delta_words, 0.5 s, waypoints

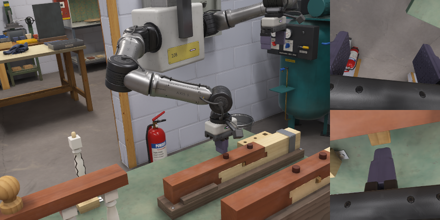R 144 537 1018, 0 100 0, -85 0 -53, 0. L 402 269 1351, 0 100 0, -73 0 -69, 94. Base. Camera 609, -3 35 94, 100 8 0

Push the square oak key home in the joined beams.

R right 2 down 10 near 5 tipaway 0 open 1 L right 0 B500500500
